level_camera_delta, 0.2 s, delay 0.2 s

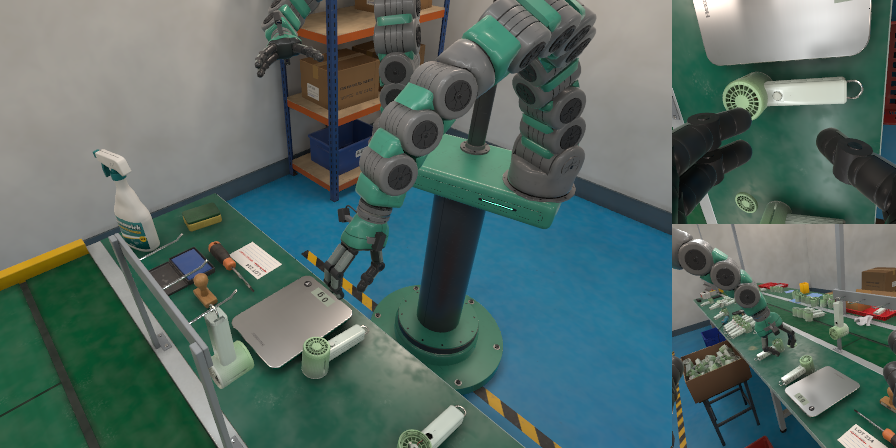R -117 334 1085, 19 7 -98, -98 11 -18, 126, tips 0 -75 146, 12 74 147, -12 74 147. L 20 597 589, -26 94 -23, 80 35 49, 41, tips 0 30 145, 12 -29 146, -12 -28 147. Camera 756, -1 61 80, 100 1 0

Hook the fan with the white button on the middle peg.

R500500500 L519529511477585479499i500500500m500500500
